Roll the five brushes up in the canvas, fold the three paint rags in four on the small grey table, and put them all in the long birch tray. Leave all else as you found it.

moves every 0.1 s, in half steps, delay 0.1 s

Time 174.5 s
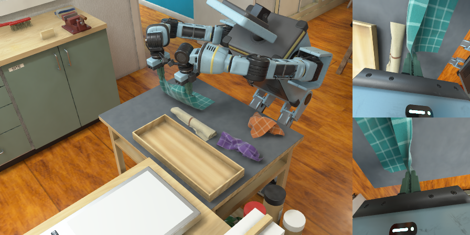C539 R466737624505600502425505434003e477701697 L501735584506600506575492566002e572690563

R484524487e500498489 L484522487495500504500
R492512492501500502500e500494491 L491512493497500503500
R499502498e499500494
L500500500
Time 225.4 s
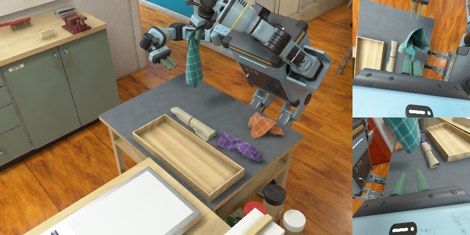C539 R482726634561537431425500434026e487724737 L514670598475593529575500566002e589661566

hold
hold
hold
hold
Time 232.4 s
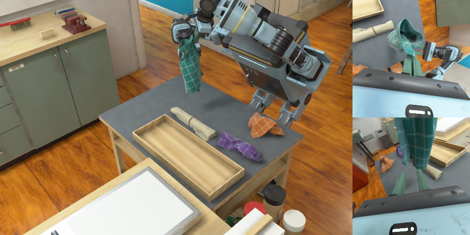C539 R510717618519535408402500480029e490719742 L511671595471590533487462592002e591661563

R520480476e475500458
R516484482499504498500
R509492490
hold
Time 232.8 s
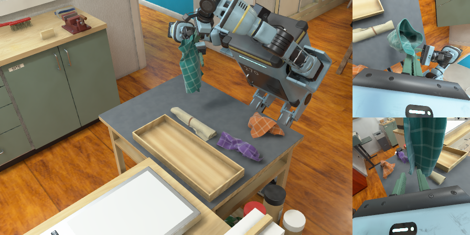C539 R515712612516534407401500484029e485720733 L511671595471590533487462592002e591661563

hold
hold
R501502493
R504506483500500500497
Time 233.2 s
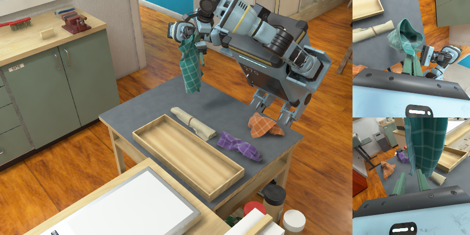C539 R515712611515534407401500484029e484720731 L511671595471590533487462592002e591661563

R505512476
R505514472500500500497
R506516469
R506516469
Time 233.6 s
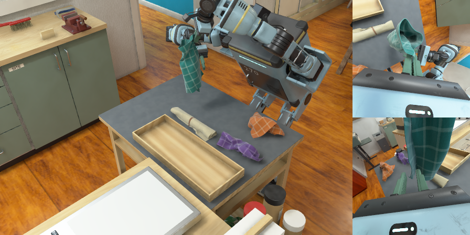C539 R516714606515534407401500484026e482722726 L511671595471590533487462592002e591661563

R504512474
R505510481
R502506490
hold
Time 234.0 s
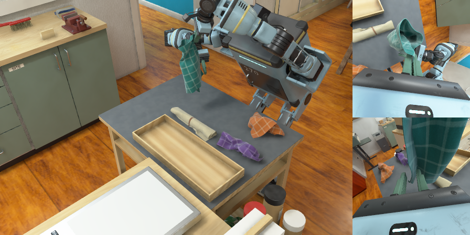C539 R517717601515534407401500484026e480725719 L511671595471590533487462592002e591661563

R500498500
hold
R500500500500500500497
hold
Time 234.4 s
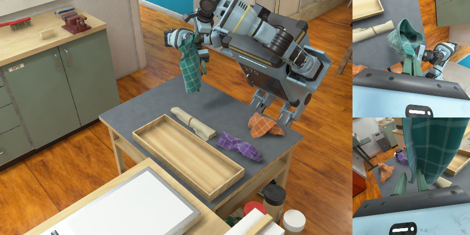C539 R517716601515534407401500484025e480725718 L511671595471590533487462592002e591661563

R500500500500500500497
hold
R500500500500500500497
hold
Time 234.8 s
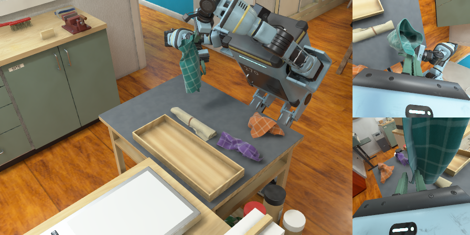C539 R517716601515534407401501484016e480725718 L511671595471590533487462592002e591661563

R500500500500500500497
hold
R500500500500500500497
hold
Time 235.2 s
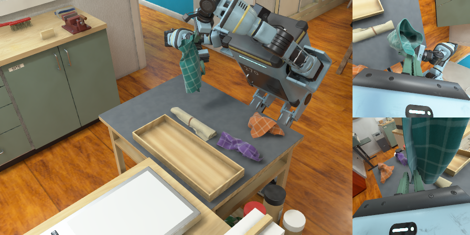C539 R517716601515534407401501484010e480725718 L511671595471590533487462592002e591661563

R500500500500500500497
hold
R500500500500500500497
hold
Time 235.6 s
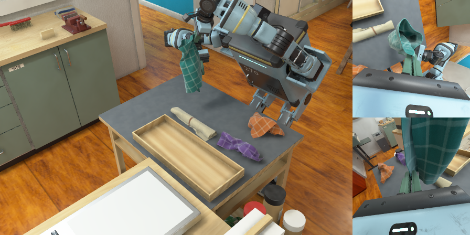C539 R517716601515534407401501484002e480725718 L511671595471590533487462592002e591661563

hold
hold
R492498508503498501500 L505504496499504503500
R483494516505494502507 L509506492498508505500e505508476
R475490524508492503500 L512508488498512505500e504518470
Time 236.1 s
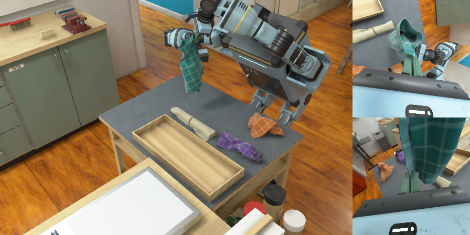C539 R516716602516535408401500483002e480725719 L511672595471590533489463592002e592661562

R471488528510490502500 L515512485496516506500
R468486531510488502500 L516514482495518509500
R466484532512488503500 L518514481495520509500
R466484532512488503500 L521516482495522509500
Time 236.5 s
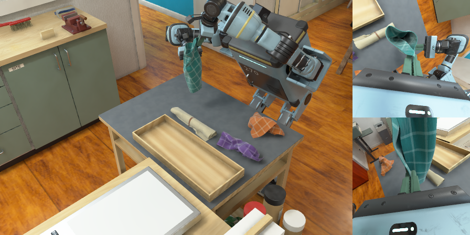C539 R509713609523544413403499474002e482721726 L515675591470589534504466594002e595665553

R466484532512486503500 L520516480495522509500
R471482528512486503500 L520516480495522509500
R475480522512488503500e495486489 L519518483496520511500
R482478514513488505500e490482478 L516518487498520512500
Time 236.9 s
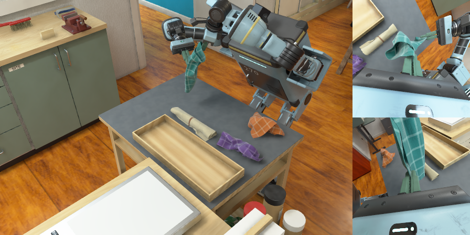C539 R503709615529551419406500466002e482720727 L519678588469588535520470593002e598668548

R488474507513488505500 L514520487499518513500
R487470506514488507500 L512522488499518513500
R489468505514490507500 L512524488499518513500
R489466505514490507500 L512524488500518515500
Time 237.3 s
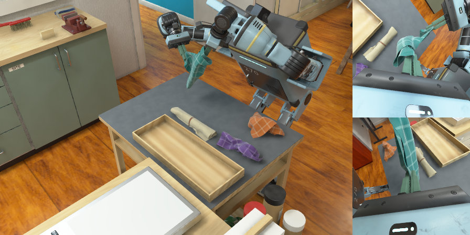C539 R500704617534560428410499457002e480716721 L522682585466586538535474590002e602673540

R490464502514488507500 L513526490500518515500
R490462502514488507500 L513526490500518515500
R490464502514490507500 L509526492499518513500
R493464503513490505500 L508526494499518513500
